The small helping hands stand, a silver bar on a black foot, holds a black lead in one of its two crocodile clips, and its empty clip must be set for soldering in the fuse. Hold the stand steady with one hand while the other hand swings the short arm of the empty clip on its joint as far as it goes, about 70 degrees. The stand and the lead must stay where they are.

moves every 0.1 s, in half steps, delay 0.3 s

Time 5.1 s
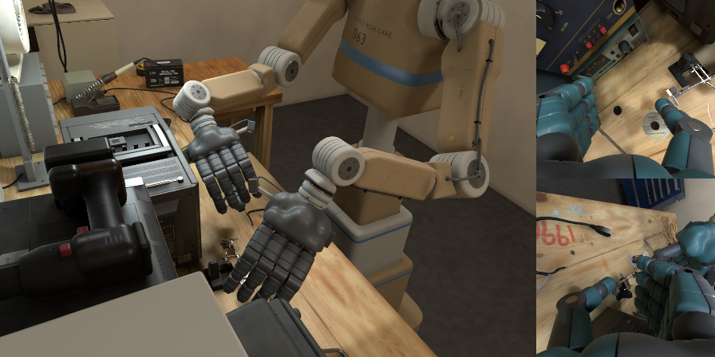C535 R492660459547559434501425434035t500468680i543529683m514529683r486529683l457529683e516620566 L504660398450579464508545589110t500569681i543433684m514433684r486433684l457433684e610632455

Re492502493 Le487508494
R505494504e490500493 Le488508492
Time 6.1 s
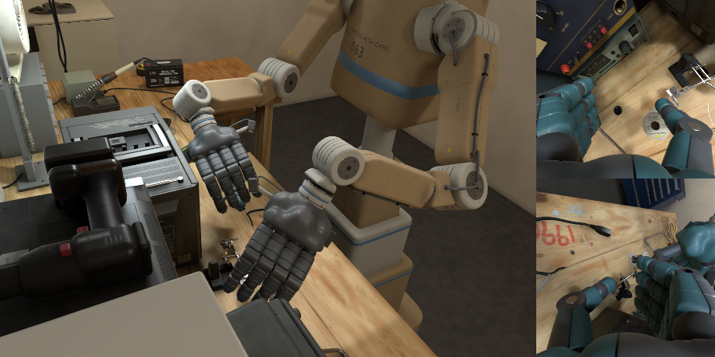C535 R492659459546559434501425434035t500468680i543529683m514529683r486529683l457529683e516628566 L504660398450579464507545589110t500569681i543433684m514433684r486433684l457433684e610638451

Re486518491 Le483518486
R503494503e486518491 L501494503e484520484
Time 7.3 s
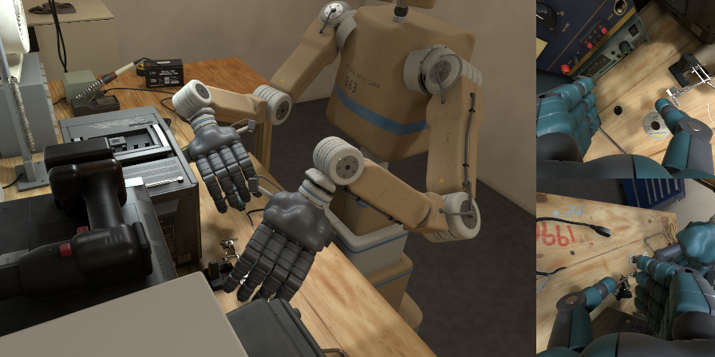C535 R492659459546559434501425434035t500468680i543529683m514529683r486529683l457529683e511649564 L504660398450579464507545589110t500569681i543433684m514433684r486433684l457433684e606650440

Re484514491 L501496503e480518490
Re484514491 Le482518490
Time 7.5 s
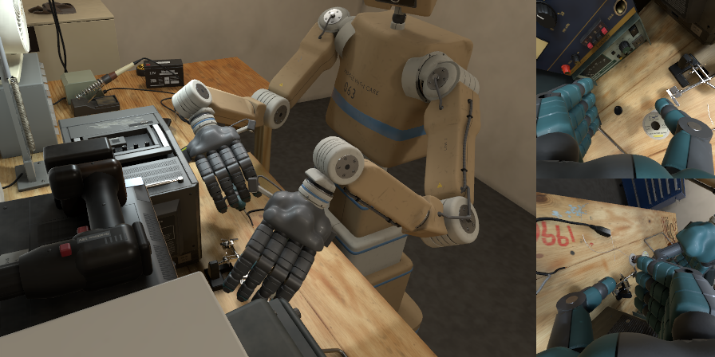C535 R492659459546559434501425434035t500468680i543529683m514529683r486529683l457529683e510652563 L504660398450579464507545589110t500569681i543433684m514433684r486433684l457433684e605652438

Re484514491 Le480518490
Re482514490 Le480518490
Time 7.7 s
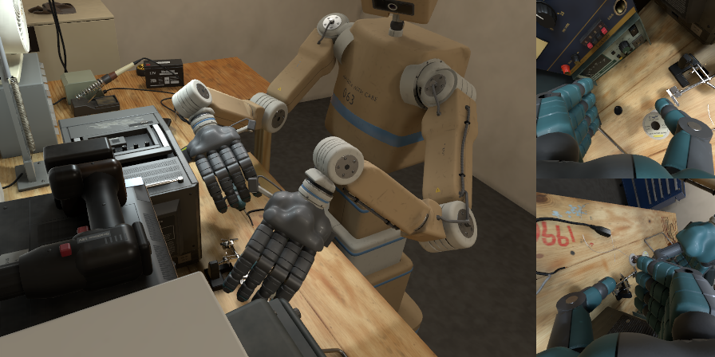C535 R492659459546559434501425434035t500468680i543529683m514529683r486529683l457529683e508655562 L504660398450579464507545589110t500569681i543433684m514433684r486433684l457433684e604654437

Re482514490 L501496503498502499500e480520491
R503496503e482514490 Le480520491
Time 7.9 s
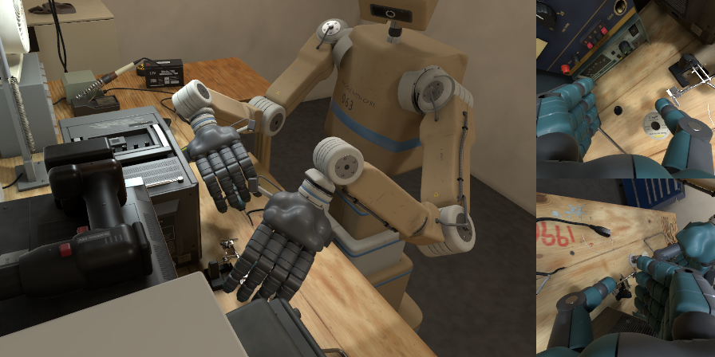C535 R492659459546559434501425434035t500468680i543529683m514529683r486529683l457529683e507657562 L504660398450579464507545589110t500569681i543433684m514433684r486433684l457433684e603656435

Re484514491 L501496503500500500500e480520491
Re484512491 Le477518493
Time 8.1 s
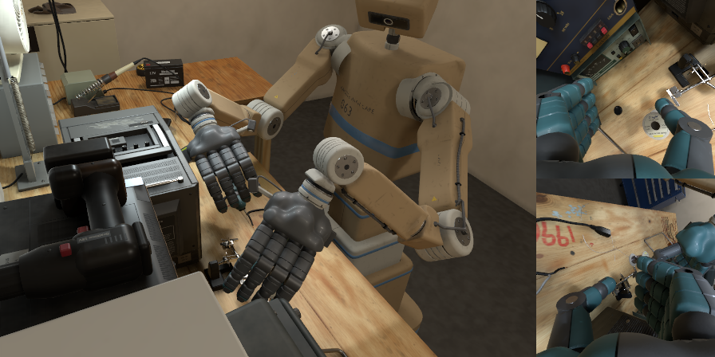C535 R492659459546559434501425434035t500468680i543529683m514529683r486529683l457529683e505660561 L504660398450579464507545589110t500569681i543433684m514433684r486433684l457433684e602657434

Re483512493 Le479518493
Re485508493 Le480518496
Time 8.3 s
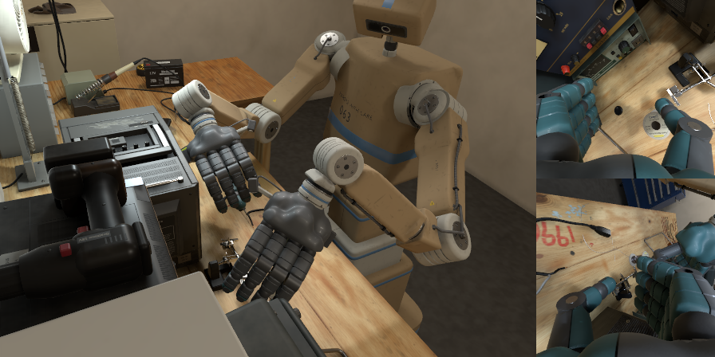C535 R492659459546559434501425434035t500468680i543529683m514529683r486529683l457529683e504662560 L504660398450579464508546588110t500569681i543433684m514433684r486433684l457433684e601659432

Re487506494 Le482516496
Re489504494 L501496503e484514499
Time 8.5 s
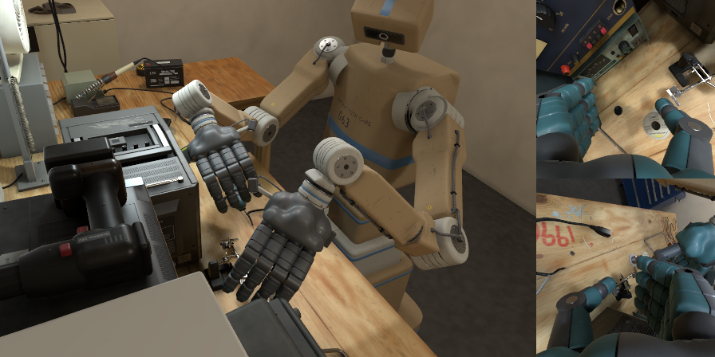C535 R492659459546559434501425434035t500468680i543529683m514529683r486529683l457529683e502665560 L504660398450579464508546589110t500569681i543433684m514433684r486433684l457433684e600661431

Re491504495 Le484514499
R503498503e491502495 Le484514499
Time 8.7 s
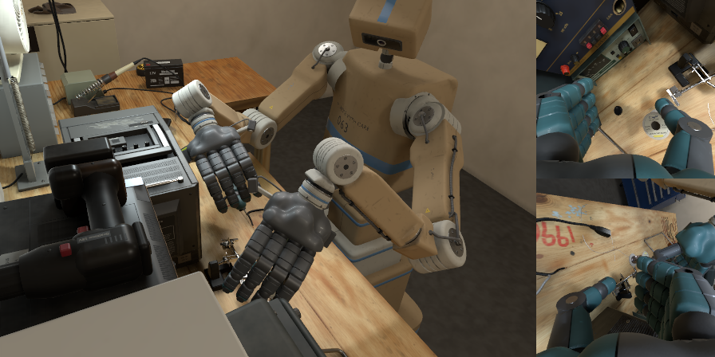C535 R492659459546559434501425434035t500468680i543529683m514529683r486529683l457529683e501667559 L504660398450579464508545589110t500569681i543433684m514433684r486433684l457433684e599662430

Re493500496
L501498503
